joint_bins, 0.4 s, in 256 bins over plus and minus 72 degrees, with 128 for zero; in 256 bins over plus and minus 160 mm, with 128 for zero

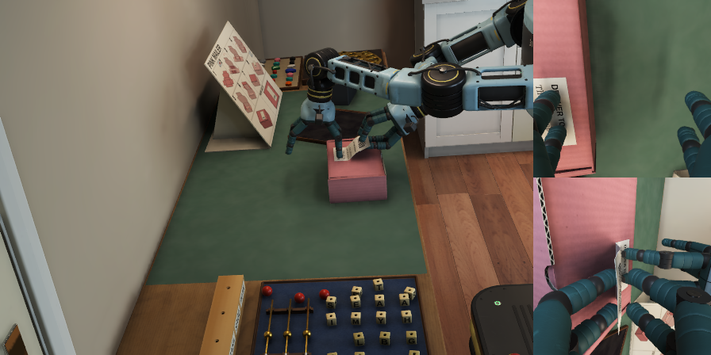R joints 63 14 -82 113 5 -97 81, 509 34 902, 87 4 -50, 50 5 87, 7, tips 18 -10 131, 19 13 131, -19 12 132, -19 -10 131. L joints 87 -1 -76 38 70 -88 -141, 638 41 888, 17 1 -99, 99 3 17, 110, tips 19 63 131, 19 -63 131, -19 -62 131, -19 62 131. Torso joints 604. Base. Camera 536 1602 1640, 13 -88 -46, -99 -9 -11

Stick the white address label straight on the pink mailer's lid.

129 128 129 127 129 129 128 115 129 111 127 128 134 128 128 136 127 128 111 127 128 128 128 128 128 128 128 253 128 128 128 128 127 128 128 127 128 128 128 128 128 128 128 128
